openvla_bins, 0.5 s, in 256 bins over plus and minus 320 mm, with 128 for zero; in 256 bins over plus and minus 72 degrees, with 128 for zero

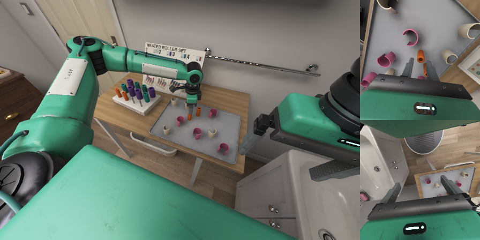R 179 72 217, 0 63 78, -92 -30 24, 110. L 57 -59 652, 1 63 77, 4 -77 63, 34. Camera 561, 0 -63 -77

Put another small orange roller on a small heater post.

128 128 128 128 128 128 255 128 128 129 128 128 128 78
